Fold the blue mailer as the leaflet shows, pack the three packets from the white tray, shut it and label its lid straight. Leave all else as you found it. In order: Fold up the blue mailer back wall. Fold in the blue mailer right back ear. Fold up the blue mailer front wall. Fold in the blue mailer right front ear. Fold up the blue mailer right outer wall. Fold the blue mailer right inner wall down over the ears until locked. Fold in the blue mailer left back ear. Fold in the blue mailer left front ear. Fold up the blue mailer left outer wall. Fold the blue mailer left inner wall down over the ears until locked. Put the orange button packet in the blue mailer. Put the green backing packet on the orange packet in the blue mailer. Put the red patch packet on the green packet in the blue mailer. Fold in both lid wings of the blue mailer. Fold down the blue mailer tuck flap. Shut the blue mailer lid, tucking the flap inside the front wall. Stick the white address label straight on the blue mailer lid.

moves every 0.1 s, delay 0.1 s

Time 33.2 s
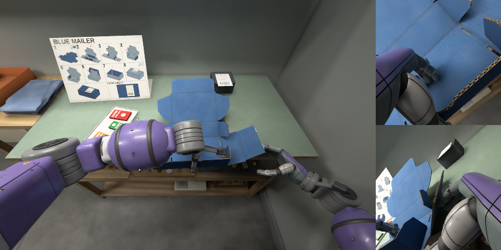C549 R563612318402519507507500600074t515502625i521591625m504592625r487592621e599587222 L508620319497598478489478403081t515501624i520408625m504402624r488410622e432571291 E500550

R492491525494491499500
R491493526495493498500
R487499535494495498500i501501501
R484507543492497499500
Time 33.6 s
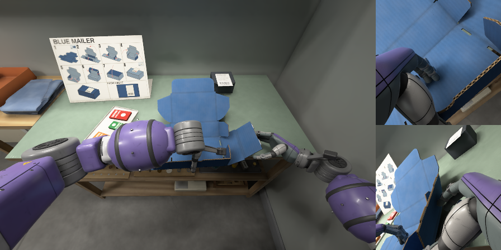C549 R559609329402521493495509599075t515501625i521592625m504592625r488592621e602585239 L508620319497598478489478403081t515501624i520408625m504402624r488410622e431571291 E500550

R482510548492498499500
R481511547493498498500t500507501i500499500 L499507498
R479508543494498497500t501509501
R478506536496498497500t501511501
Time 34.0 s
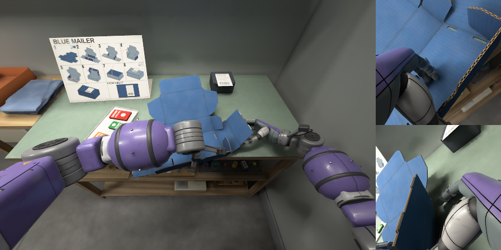C549 R551613348403521485490520597082t514495624i522592626m504592625r488592621e594584261 L508620319497598479489479403083t515501624i520407625m503399624r488410622e432571291 E500550

R477505524497496500500t501512501
R475504512497492503500t501513501
R475504504498488505500t500513501
R476504500499486505500t500514501
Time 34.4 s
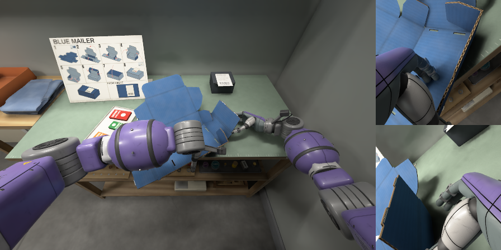C549 R542614356405517474479525594079t516497624i522592626m504592625r488592621e584581277 L507620319497598479490478403082t515500624i520406625m502400624r488410622e432571291 E500550

R483503491500490504500t499514501
R490502481500496503500t498515501
R496502476499499503500t497514500e515515471
R499499475498499503500
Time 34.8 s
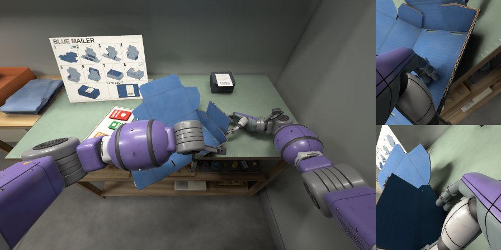C549 R537614350408511462465524591067t516510625i522592626m504592625r488592621e584582275 L508620319497598479489478403082t516500624i520406625m503401624r488410622e432571291 E500550

R500492478494500505500t498499500
R498485483490503507500t499494500
R493482491488506507500t500492500i500500499
R486482497488508506500t501491500
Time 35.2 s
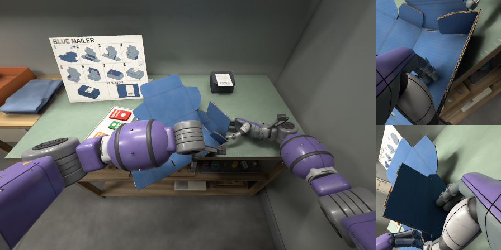C549 R536609342407501464466531588067t514511624i521592626m504593625r488592621e590585265 L508620319497598479489478403081t515501624i520407625m503401624r488410622e432571291 E500550

R482490499491508505500t501493500
R479501498495508503500
R479510497501504499500
R481514496506500496500
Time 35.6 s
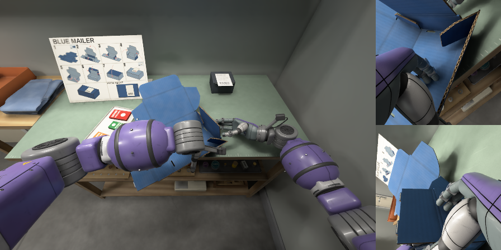C549 R530606342403494476475539589074t515503624i521592625m504592625r489592621e590588259 L507620319497598479490478403081t515501624i520407625m503403624r488410622e431571291 E500550

R486514496508498494500t500499500
R490511495507497493500r496502502
R493509494507497493500m499500500r495501502
R493510494507497493500
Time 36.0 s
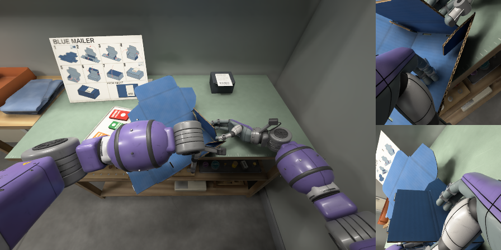C549 R527609342403507476479529593075t515502624i521592625m505592625r491593621e590589257 L507620319497598478490478403081t516502624i519407625m503405624r488410622e431572291 E500550

hold
R494507496r495498501
R494507496498497500500m497499501r495497501
Rr495496501
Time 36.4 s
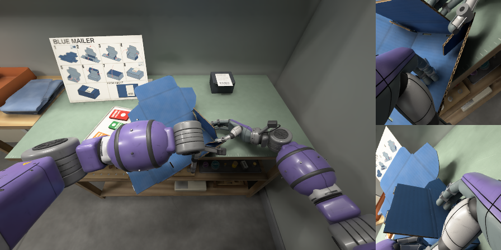C549 R527610341404513477480524595075t515502624i521592625m506593625r489595622e590589256 L507620319497598478490478403081t516502624i519407625m503405624r488410622e431572291 E500550

Rm497498501
R495506496m497498501r497495500
R503500497498498500500r497494500
R513495498499499500500r498493500
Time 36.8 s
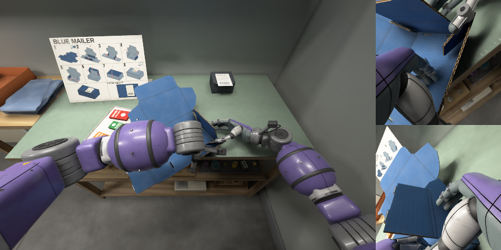C549 R528610341404514476480523595076t515502624i521592625m504594625r485594622e591589256 L507620319497598478490478403081t516502624i519408625m503405624r488410622e431572291 E500550

R525492500499500500500m498496500r499494500
R535493501500501500500r502500500
R543496501m500497500r503503500
R545498500m502500500
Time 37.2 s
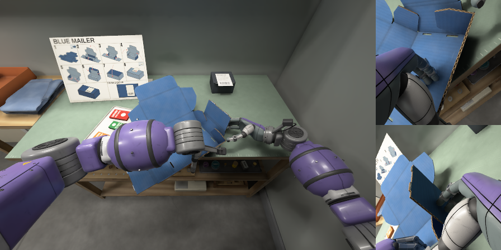C549 R541607340404514478481523595074t515502624i521592625m502590626r486590622e596586254 L508620319497598478489478403081t515502624i520408625m503405624r488410622e432571291 E500550

R547499500m502501500
R546499500e513487505
R544496501501499498500e513485508
R538492504503499495500e512485509
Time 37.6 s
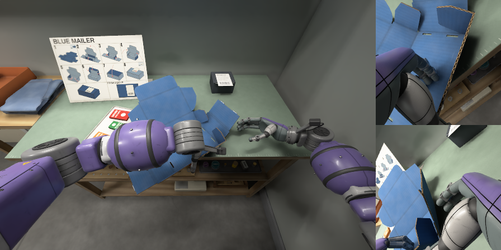C549 R561605340404515477481522596075t515502624i521592625m504591626r487592622e602580256 L507620319497598478489478403081t515502624i520408625m503405624r488410622e432571291 E500550

R520486508506498491500
R503481511509498487500
R493479512510498485500
R490479512510498484500
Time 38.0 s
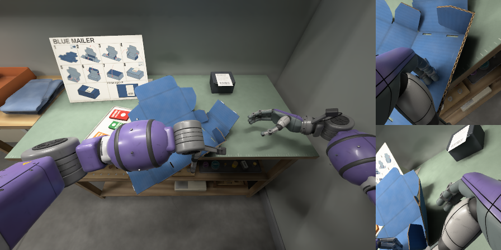C549 R565599344409534478481514597075t515502624i521592625m504591626r487592622e606575258 L508620319497598478489478403080t515502624i520408625m503405624r488410622e432571291 E500550

R490478513510498484500
R490478513511498485500
R489478512510497485500
R490480511509498486500
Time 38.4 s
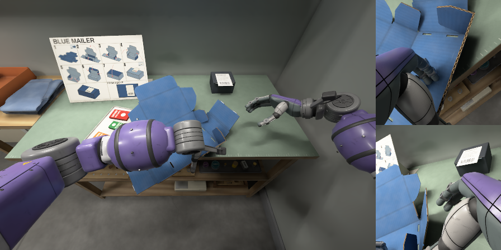C549 R561590350420557482480503598075t515502624i521592625m504591626r487592622e609570261 L507620319497598478489478403080t515502624i520408625m503405624r488410622e432571291 E500550

R494488508506499491500
hold
hold
hold
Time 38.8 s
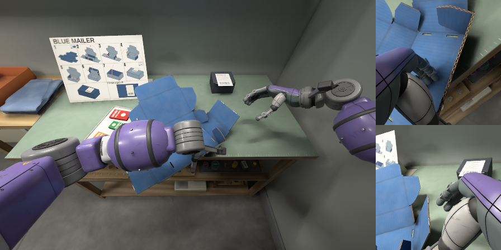C549 R560587351425565484479500598075t515502624i521592625m504591626r487592622e609568263 L508620319497598478489478403080t515502624i520408625m503405624r488410622e432571291 E500550

hold
R483502515503496495500
R465504530506493489500
R457505537507492486500
R458506535507492486500
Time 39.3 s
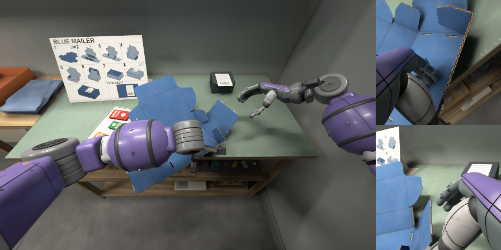C549 R550588359433572483472497596075t515502624i521592625m504591626r487592622e601568275 L508620319497598478489478403080t515502624i519408625m503405624r488410622e432571291 E500550

R463512529507493487500
R468520522506494489500
R477529512505495493500
R486534504503497496500
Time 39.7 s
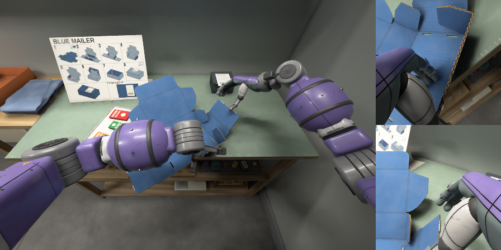C549 R536595370448584484461494592075t515502624i521592625m504591626r487592622e589568286 L508620319497598478489478403080t515502624i520408625m503405624r488410622e432571291 E500550

R493535499502498498500
R497530500
R501529501
R503526502
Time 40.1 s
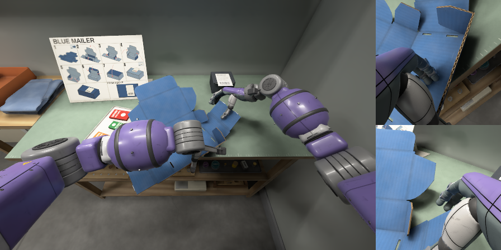C549 R533609370451586485458492591075t515502624i521592625m504591626r487592622e585572285 L508620319497598478489478403080t515502624i520408625m503405624r488410622e432571291 E500550

R505524504
R507522505
R507517504499500499500
R506514502
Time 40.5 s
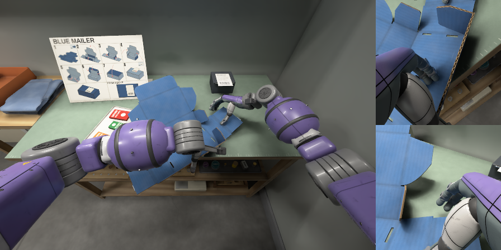C549 R535618371451586484459493591075t516502624i521592625m504591626r487592622e582574286 L508620319497598478489478403080t515502624i520408625m503405624r488410622e432571291 E500550

R505507497499500499500
R507504493
R509502492500502500500e514501489
R511501492500505500500e516502487
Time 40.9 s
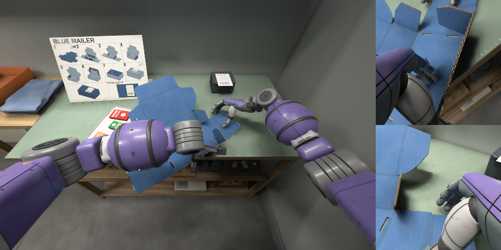C549 R538621370452586484459494591075t515502624i521592625m504591626r487592622e585574284 L508620319497598478489478403080t515502624i520408625m503405624r488410622e432571291 E500550

R514501489500507500500
R517501486500508500500
R519501482500509500500r500497500
R518500480500510500500r500497500
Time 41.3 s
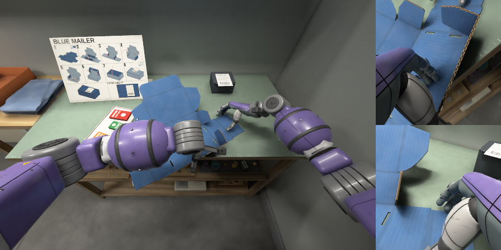C549 R544621365450586489469494595075t515502624i521592625m504591626r488595622e593576274 L508620319497597478489478403079t515501624i520409625m504405624r488410622e432572291 E500550

R518501478499511500500r500495500
R517501477499511500500
R515501476500511500500r499494500
R514501475500511500500r499493500
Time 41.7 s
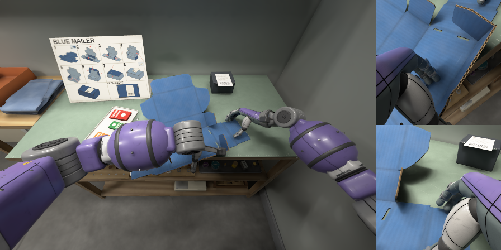C549 R552621356450586497484494599075t515502624i521592625m504591626r488595621e603576261 L508620319497597478488478403078t515501624i521410625m505406624r488410622e432572291 E500550

R511501476499510500500
R509500480499508500500r500493500
R506501484499506500500
R504501488500505500500
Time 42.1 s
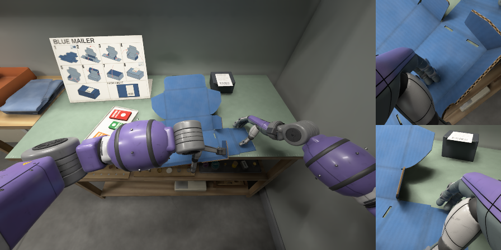C549 R556621346450587504498494600075t515502624i521592625m504591626r487593621e609575250 L508620319497597478488477403077t515500624i521411625m505406624r488410622e431571291 E500550

R502501492
Rr501494501
hold
hold
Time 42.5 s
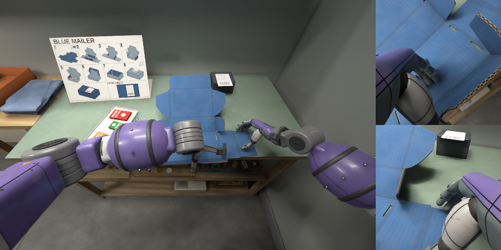C549 R557621344450587507502493600075t515502624i521592625m504591626r487593621e610575248 L508620319497597478488477403077t515500624i520411625m505406624r488410622e431571291 E500550

R500499496501496500500
R500497491502493500500r500494500
R499501490502495501500
R499505492502498501500r501493500
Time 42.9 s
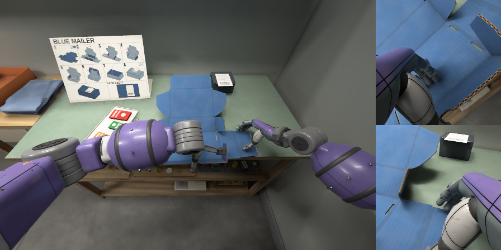C549 R558620341450587506496491600075t515502624i521592625m504591626r487593622e612572246 L508620319497597478488477403076t515500624i520412625m504407624r488410622e431571291 E500550

R499506496
R499506499 L499505500498498500500t500497500i501497500m500499501r500502500
R499505500 L499500500498495500500r500503500
L498494501498492500500
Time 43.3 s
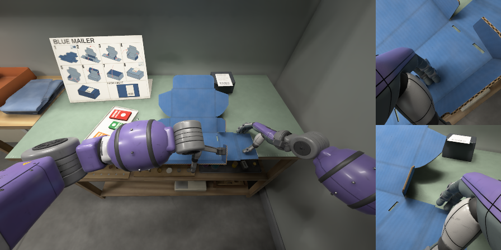C549 R558622340450586507495489599075t516501624i521592625m504591626r488592622e612572245 L508620319498597477490477403075t515499624i521411626m505406625r488410622e432572291 E500550

L496491506499494500500t500503500i500495500m499498500r500492500
Rt498502500 L493492510i500497500m499500500r500493500
L492495514t500505500i500496500m500499500r500493500
Rt496503500 L493496516m500499500
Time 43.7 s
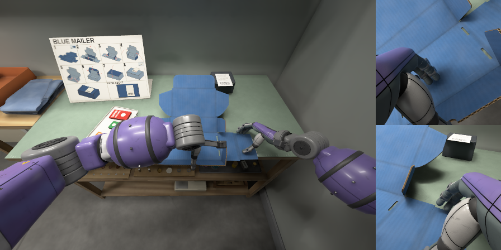C549 R557622340449586506495490599076t518500624i521592625m504591626r488590622e612572245 L506617321499597476496476403080t516501625i521406626m504405625r488405622e431570291 E500550

Rt495502500r500497500 L496499514t499502500
Rt494502500 L497502512
Rr500499500 L498507508
Rt493502500 L499511503t499497500
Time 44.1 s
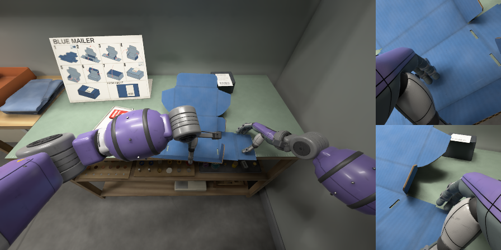C549 R557622340449586507496490599074t518502624i521592625m504591626r488589621e612573245 L504617327499597476496476403086t516506624i521404626m504404625r488404622e431569292 E500550

Rt492501500r500500501 L500514500t498496500
R500502500t492501500 L501513500e501502499
R500494502499499502500t492501500r500500501 L500510500t498495501
R502485506497499506500r500501500 Lt499494501
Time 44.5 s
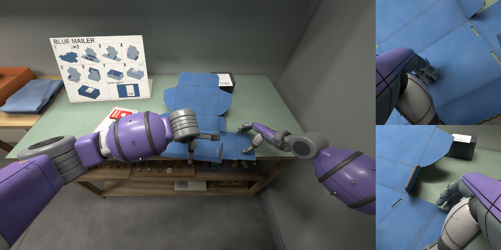C549 R557621340449586506496490599073t515504625i521592625m504591626r488591622e613572246 L504620328500597478496478403086t515506623i520406626m504405625r488404622e431570292 E500550

R510477511496499511500t500499500 Lt499493502
R518474514495499514500t504498500r500502499 L499509499497500501500t500491502i501497500m501497501
R523476516494499516500
R525481519494500517500t503499500 Lt500489502
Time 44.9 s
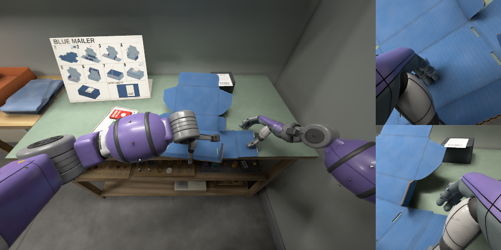C549 R562611344436577500495496600074t513502625i521592625m504591626r488592622e614568250 L504620327500598478497478402086t515507624i520406626m504405625r488404622e431570292 E500550

R524490521494500516500 Lt500489501i502496499m501497501
R524496523494500516500 Lt500489501
R518503523494501516500 Lm501496501
R511509523493502516500 Li501496499
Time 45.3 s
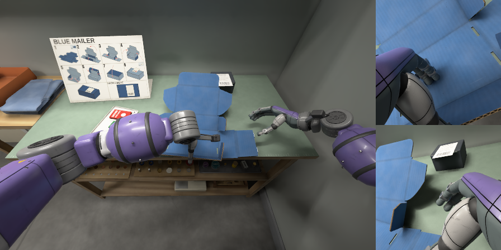C549 R571607352419558494495504600075t515502625i521592625m504591626r488592621e608572260 L504620327499598478497478402080t515501624i521405626m504406625r488404622e431570292 E500550

R501515522492502516500 Li501496499m501495501
R491518520493502515500
R476517516494501513500 Lt499495501
R463513512494500512500 Lm501494501
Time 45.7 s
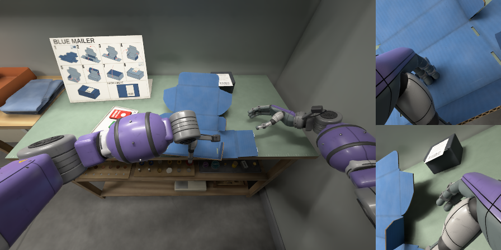C549 R569611360407536491495513599075t515502625i521592625m504591626r488592621e596575273 L504620327499598478497478402081t515501624i522403625m504406625r488404622e431570292 E500550

R456508507494500510500 Lt499495501i500498500
R456504504496500508500 Lt499495501m501493501
R472502501498500505500 Lt499495501i499499500
hold
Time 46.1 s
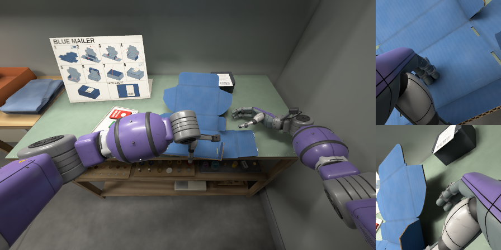C549 R551613363403522488492519598075t515502625i521592625m504591626r488592621e588580275 L504620327499598478497478402082t515501625i522403625m504406625r488404622e431570292 E500550

Lt499495501i499499500m501493501
R501501502 Lm501492501
Lt499495501
Lt500494500
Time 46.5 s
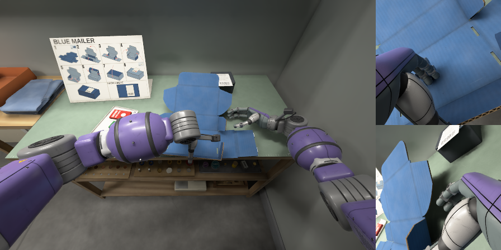C549 R551613363403522488492519598075t515502625i521592625m504591626r488592621e588580275 L504620327499598478497478402083t515502625i522403625m504405625r488404622e431570292 E500550

Lt501486500i499500500
hold
Lt501488500
hold
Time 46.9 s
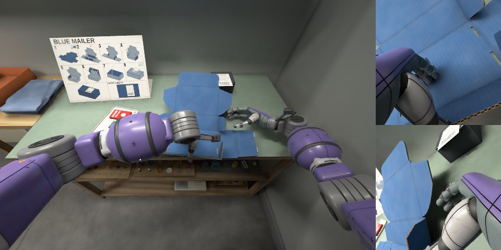C549 R551613363403522488492519598075t515502625i521592625m504591626r488592621e588580275 L504620327499598478497478402077t516496624i521403625m504405625r488404622e431570292 E500550

hold
hold
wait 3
R511500498502505498500e512502485
R522498495504510497500e521505471
